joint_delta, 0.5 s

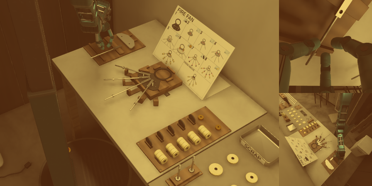R joints -69 20 59 17 -62 135, 223 379 66, 9 -26 -96, 31 -91 28, 22, tips 0 -19 153, 17 10 153, -17 10 153. Torso joints 844. Base. Camera -40 -1200 1324, 20 67 -71, 96 -27 1

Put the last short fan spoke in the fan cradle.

R508517390522593460501i500500500m500500500 B500500500
